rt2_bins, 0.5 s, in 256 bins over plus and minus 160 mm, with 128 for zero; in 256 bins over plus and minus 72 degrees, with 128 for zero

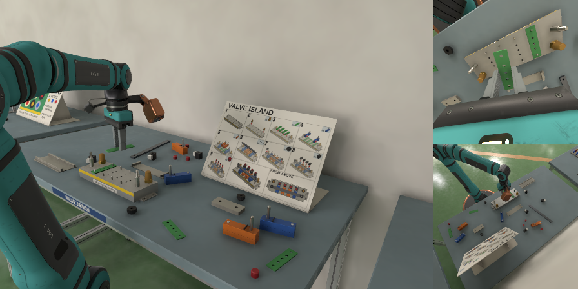R 369 96 143, 0 -1 -100, 41 91 -1, 25. Camera -385 -568 469, 88 37 -31, 40 -92 4

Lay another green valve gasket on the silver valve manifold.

0 130 147 86 127 128 139 223
